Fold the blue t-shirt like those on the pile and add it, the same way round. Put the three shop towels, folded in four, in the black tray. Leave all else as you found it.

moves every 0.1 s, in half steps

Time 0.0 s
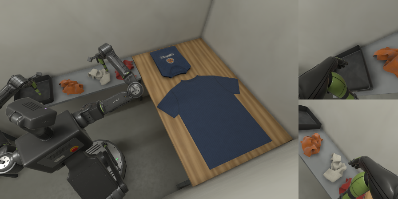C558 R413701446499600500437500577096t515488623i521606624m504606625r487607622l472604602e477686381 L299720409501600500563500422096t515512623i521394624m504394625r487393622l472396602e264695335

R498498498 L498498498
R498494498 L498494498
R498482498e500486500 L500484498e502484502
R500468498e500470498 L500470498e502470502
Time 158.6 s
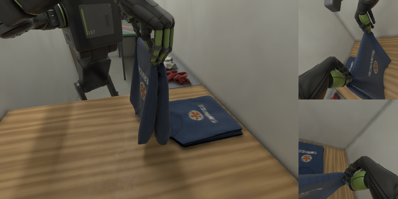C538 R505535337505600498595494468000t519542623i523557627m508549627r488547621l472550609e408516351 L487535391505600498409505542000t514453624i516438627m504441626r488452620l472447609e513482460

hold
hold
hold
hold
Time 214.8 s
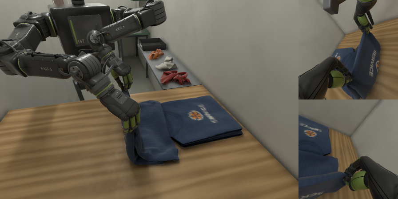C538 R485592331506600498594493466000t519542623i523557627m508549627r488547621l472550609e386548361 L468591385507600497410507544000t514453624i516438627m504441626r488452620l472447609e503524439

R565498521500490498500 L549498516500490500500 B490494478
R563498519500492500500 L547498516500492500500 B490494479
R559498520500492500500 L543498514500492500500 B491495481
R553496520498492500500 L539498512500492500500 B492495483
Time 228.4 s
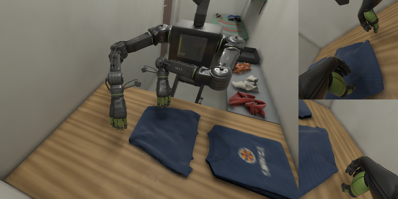C543 R475647362501600494516494402031t515524624i521569625m504570626r487569622l472572609e459600464 L521647397500600493499507600031t515476625i521430625m504430625r488430622l472428609e586593386

R505486516507504502500 L560486444509512498500e584456458
R508490519508506501500 L556488442507512499500e587478464
R509488518506506501500 L552492440506514501500e586486473
R513500523506506501500 L550498437504516499500
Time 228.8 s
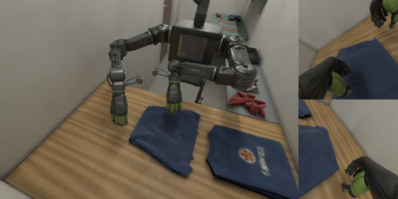C543 R476645366500600499513499401031t515524624i521569625m504570626r487569622l472572609e458598465 L533645385500600499509501600031t515476625i521430625m504430625r488430622l472428609e605586378

R521498529503508500500 L545496431504518499500
R531498539501508502500 L543498425503520500500e590508487
R542496546500508500500 L539498418500522500500e586510493
R551496551500508500500 L537498412498522501500e576502499
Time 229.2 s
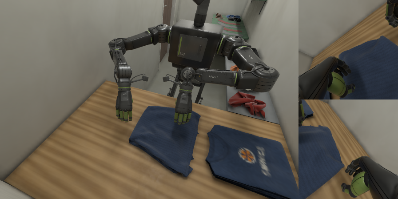C543 R482645374500600500507500400031t515524624i521569625m504570626r487569622l472572609e455597471 L542645369500600501524499597031t515476625i521430625m504430625r488430622l472428609e623587375

R556498555500508500500 L533498410498522501500e565498502
R562500555500508500500 L529498411500520500500e554500503
R566500554500508500500 L524498414500520500500e538502503
R567498549500508500500 L519496421498522501500e529500505
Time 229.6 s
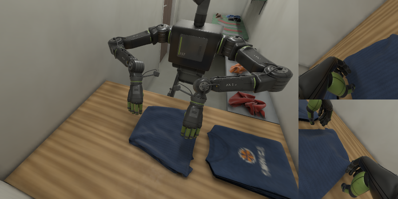C543 R495645386500600499501499400031t515524624i521569625m504570626r487569622l472572609e453598475 L548645349500600501539499592031t515476625i521430625m504430625r488430622l472428609e635586376

R564498541503510500500 L512498432498522501500e517504502
R563500534503508500500 L506498444500520500500e507504499
R561498525500506500500 L501498453500516500500e497504500
R560500521500506500500 L498500458498510501500e490502497
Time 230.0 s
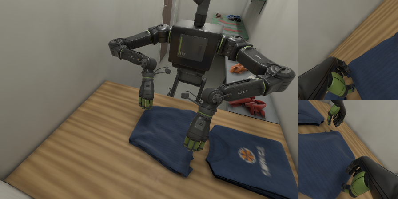C543 R509645393500600500494500400031t515524624i521569625m504570626r487569622l472572609e455599472 L550645336500600501553499585031t515476625i521430625m504430625r488430622l472428609e637587376

R564500516 L494500464498508501500
R568502515500504500500 L495500465498508501500
R571504512500504500500 L497502467500508500500
R574504510500504500500 L497502467500508500500
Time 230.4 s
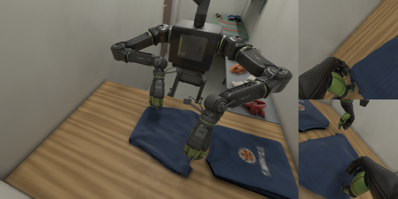C543 R523646396500600500491500400031t515524624i521569625m504570626r487569622l472572609e460602463 L548646328500600501558500582031t515476625i521430625m504430625r488430622l472428609e634588376

R577504507500504500500e544508439 L495502468498508501500
R581504505500504500500 L495504471498508501500
R582504501500504500500 L496504473500508500500
R586506498500504500500 L496504475499508498500
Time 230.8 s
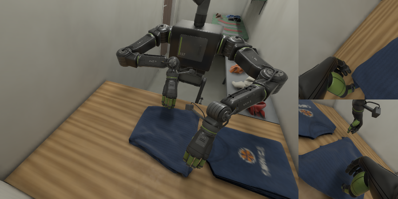C543 R540647397500600500488500401031t515524624i521569625m504570626r487569622l472572609e471604450 L547647321500600501563500578031t515476625i521430625m504430625r488430622l472428609e630589376

R587508494500504500500 L494506477497508500500
R591508492500506500500e581510441 L497506480498508501500
R592508488e584506445 L496506483500508500500
R593506485500504500500e588508453 L496506485500508500500
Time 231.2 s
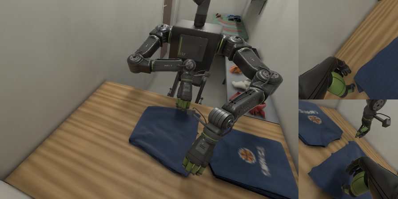C543 R560649394500600500484500401031t515524624i521569625m504570626r487569622l472572609e489606437 L546649315500600500567500574031t515476625i521430625m504430625r488430622l472428609e626591375

R587508484500504500500e587510461 L495508491500508500500
R579508483500504500500e579508470 L496506495500508500500
R563506486e565504479 L498504497500506500500
R547502491499502498500e548504487 L499502498
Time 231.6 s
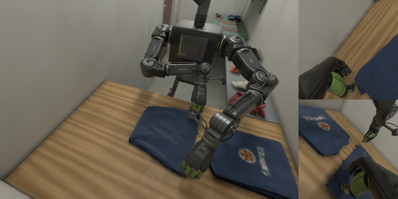C543 R577651391499600501482501402031t515524624i521569625m504570626r487569622l472572609e506608430 L546651313500600501572500570031t515476625i521430625m504430625r488430622l472428609e624593376

R525500496e525500493
L498498504497502500500
hold
L500496503500500500500
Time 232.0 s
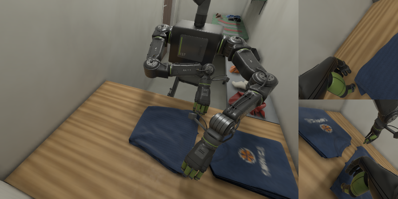C543 R580652390500600500481500402031t515524624i521569625m504570626r487569622l472572609e509608429 L546652313500600500572500569031t515476625i521430625m504430625r488430622l472428609e624594376

hold
hold
hold
hold
L498496504
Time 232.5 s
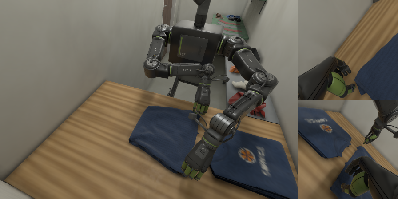C543 R580652390500600500481500402031t515524624i521569625m504570626r487569622l472572609e509608429 L546652313500600500572500569031t515476625i521430625m504430625r488430622l472428609e624594376

R495498504 L497496505
hold
hold
hold
R501504507t500502500m500499500r500499500l500498500 L497504500t500497500i500501500r500502500l500502500
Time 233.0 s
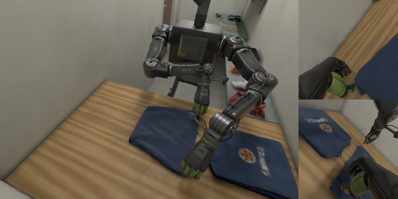C543 R579652390500600500481500402031t515524624i521569625m504570626r487569622l472572609e508608429 L546652313500600500572500569031t515476625i521430625m504430625r488430622l472428609e624594376

R503510513t500508498i500497499m500497499 L496510495500498500500t500492498i500504499m500502499
R504518517t500504500i500499500m500499500 L493518491500496500500t500497499i500502500m500501500
R505526519t501508498i500496499m500498499 L493524488497494500500t500493499i500504500m500502500
R505530516t500499500i500501500m500499500 L494528489499494498500t500501500i500499500m500499500
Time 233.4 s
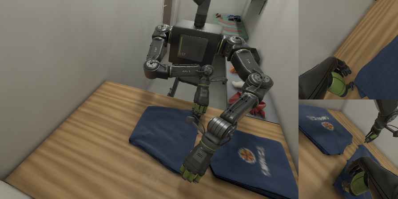C543 R580656393500600500481500402022t515530624i521567625m504568625r487568622l472570609e509611430 L544656311500600500570500571023t515470623i521434625m504432625r488432622l472430609e620596376

R503530513t500496501i500500501 L495530494500494500500t500504501i500499500m500501500
R502532509i500501501e503530510 L496530498498494501500
R501532507e505542516 L500530500497494500500
R499526506e504540517 L500524500499494498500
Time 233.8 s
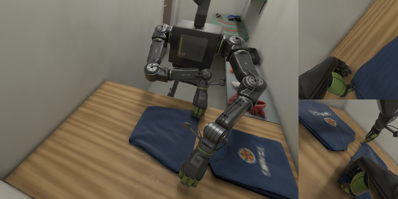C543 R581663395500600500481500402026t515527624i521568625m504567625r487568622l472570609e510617432 L544663310500600500567500574026t515473624i521433625m504432625r488432622l472430609e617600377

R498516504e500528513 L498516501500496500500
R498508504 L498508504
R500502503
hold
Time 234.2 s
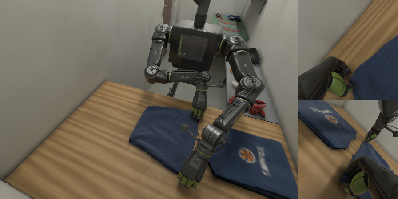C543 R581666395500600500481500402026t515526624i521567625m504567625r487568622l472570609e510621434 L544666309500600500566500575026t515474624i521433625m504433625r488432622l472430609e615601377

hold
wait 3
R498502501 L500500503
R498504501 L500502503
R500506503 L500504503
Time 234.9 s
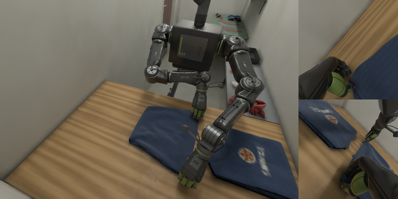C543 R581666395500600500481500402026t515526624i521567625m504567625r487568622l472570609e510621434 L544666309500600500566500575026t515474624i521433625m504433625r488432622l472430609e615601377

R500504503 L500504503
R500504503 L498504504
R500504503 L500502503
R497506502 L500504503
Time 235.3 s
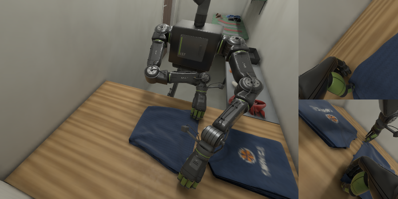C543 R581668395500600500481500402026t515526624i521567625m504567625r487568622l472570609e510622435 L544667309500600500566500575026t515474624i521433625m504433625r488432622l472430609e615602377

R497506502 L501504504
hold
hold
Rt500503500i500498500m499499500r500497500l500498500 Lt500498500i500502500m500502500r500502500l500503500
Rt500505500i500496500m499496500r500494500l500495500 Lt500496500i500504500m500504500r500505500l500505500
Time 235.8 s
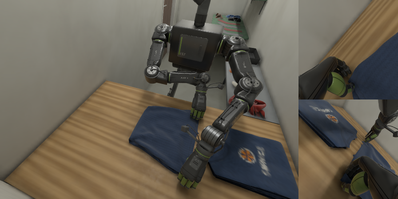C543 R581668395500600500481500402025t515527624i521567625m504566625r487568622l472569609e510622435 L544668310500600500566500575025t515473624i521433625m504433625r488432622l472431609e615602377

Rt500505500i500496500 Lt500496500i500505500m500504500r500505500l500506500
Rt500505500i500495500m500496500r500494500l500495500 Lt500496500i500505500m500504500r500505500l500506500
Rt500505500i500495500m500496500r500494500l500495500 Lt500496500i500505500m500504500r500505500l500506500
R501504504t500505500i500495500m500496500r500494500l500496500 Lt500496500i500505500m500504500r500505500l500506500
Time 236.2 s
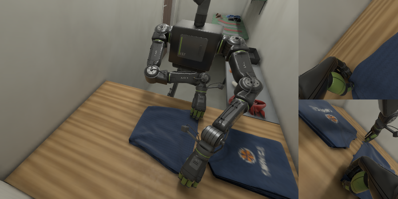C543 R581668394500600499481499402013t515533625i521562625m504561625r487560622l472563609e510622435 L544668310500600500566500575016t515469624i521439625m504438625r488439622l472439610e615602377

Rt500505500i500495500m500496500r501494500l500495500 Lt500495500i500505500m500504500r500505500l500506500
Rt500505500i500495500m500496500r501494500l500496500 Lt500495500i500505500m500504500r500505500l500506500
Rt499506500i500494500m500495501r500494499l500495500 L500504503t501494500i500506500m500504500r500505500l500506500
R498506504t499506499m500495500r500494499l500495500 Lt501494500i500506500m500505501r500505500l501506500
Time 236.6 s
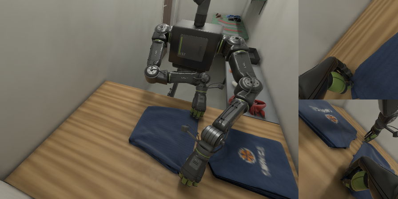C543 R581668394500600499481499402005t515537625i521558626m504557626r488552622l472557609e510622435 L544668310500600500566500575007t514466625i521445626m504444625r488446622l472446610e615602378

Rt500508499i500499499m500494500r500495500l501495500 Lt501493499i500507499m500505500r500505500l501505499
R499506506t500506499m501493499l501495500 L501506502t500492499i500507498m500506500r500505500
Rt500503499m501493499l500495500 Lt500497499m500506499r500504500l500501500
Rt500513495i500492498m501496498l500498500 Lt500495499i499503499
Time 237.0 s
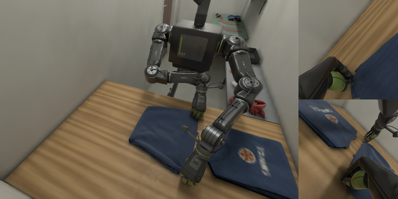C543 R581668394500600499481499402002t516538626i521558625m504553627r488547622l472550609e510622435 L544668310500600500566500575000t515464626i522450626m504448626r488452622l473451609e615602378

R500504503t502526489i499486495m500494496r500501500 Lt502480493i498510496m500505497
Rt504537481i499480492m501491494 Lt504467486i498516493m501507495
Rt504537480m501490494 Lt505460480i498521490m501509494
R498504504 L501504502
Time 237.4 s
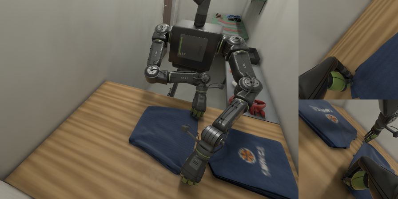C543 R581668394500600500481500402000t514541625i518555625m505552625r488548622l472550609e510622435 L544668310500600500566500575000t514462625i520449626m504450625r488453622l472451609e615602378

hold
R498506504 L500506503m501510495
hold
R498504504
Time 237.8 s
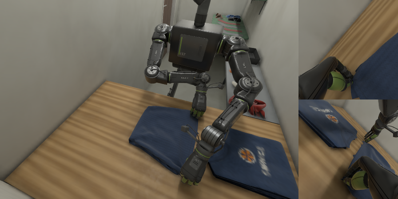C543 R581668395500600500481500402000t514541625i517555625m505552625r488548622l472550609e510622435 L544668309500600500566500575000t514462625i521450626m506450625r488453622l472451609e614602378

hold
hold
R498506504
hold
hold
R498504504
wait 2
R498498504 L500498503
R495490504 L498490504
R494480505500502500500 L497480505
R492472506m500490495 L495470507
